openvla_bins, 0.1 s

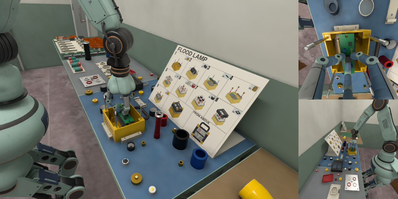R -101 39 628, -4 83 55, 100 6 -1, 16, tips 0 -17 146, 15 6 146, -13 6 146. Base. Camera 459, 5 -84 -53

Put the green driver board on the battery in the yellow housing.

128 130 129 128 128 128 1 128 128 128 128 128 128 128 128 128 128 128 128
